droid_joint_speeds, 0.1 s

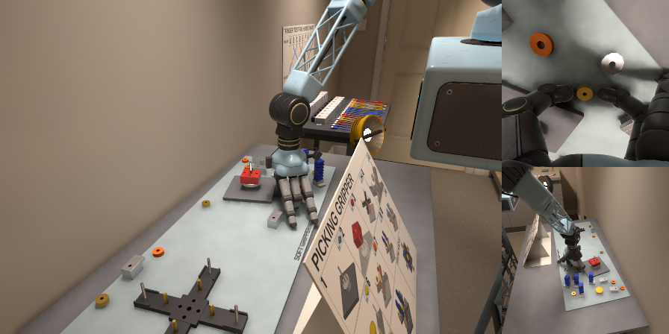R joints 65 76 36 121 -109 37 -74, 471 -227 12, 1 0 -100, -68 74 0, 36, tips 0 -31 157, 30 123 159, 0 28 159, -30 123 158. Torso joints 693. Camera 173 515 505, 44 -79 -43, -88 -47 -4

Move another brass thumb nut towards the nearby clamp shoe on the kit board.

[0.00, 0.00, 0.00, 0.00, 0.00, 0.00, 0.00, 0.79, 0.000, 0.026, 0.003, 0.000, -0.010, 0.010, 0.000, -0.021, 0.000, 0.000, 0.000, 0.000, 0.000]
